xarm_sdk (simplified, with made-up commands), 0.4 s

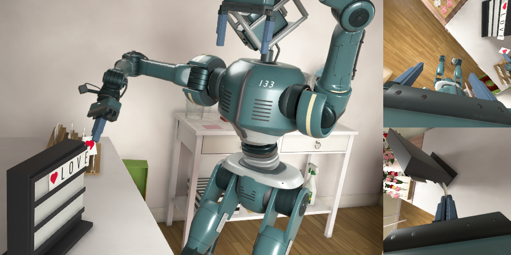R 453 -311 213, 58 29 -76, -10 -90 -42, 2. L 399 121 556, 0 0 -100, 0 -100 0, 110. Base. Camera 1288 646 637, -78 -56 -28, -61 79 11
right.set_servo_cartesian([452.9, -310.7, 212.9, -151.4, -29.5, -21.6])
right.set_gripper_position(16)
left.set_servo_cartesian([398.6, 120.6, 556.0, 180.0, -0.1, 0.0])
left.set_gripper_position(850)
base.move(0.0, 0.0, 0.0)

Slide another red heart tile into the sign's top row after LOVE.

right.set_servo_cartesian([483.0, -259.3, 219.9, -177.6, -41.7, 20.6])
right.set_gripper_position(0)
left.set_servo_cartesian([398.7, 120.7, 556.1, 180.0, 0.0, 0.0])
base.move(-0.1, -0.1, 0.0)
